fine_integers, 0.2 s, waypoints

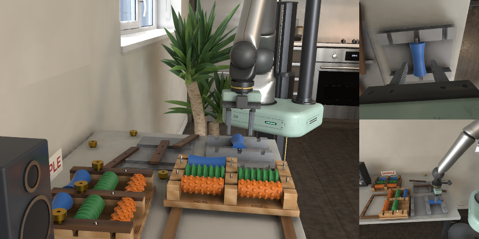R 384 125 72, 0 0 -100, -53 85 0, 53. Base. Camera 1411 676 409, -77 -58 -26, -61 80 2
38404,12520,7185,-8700,30155,49,5283,0,0,0

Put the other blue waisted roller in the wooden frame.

38525,12361,3185,-8641,30185,46,5283,-3,-17,-5
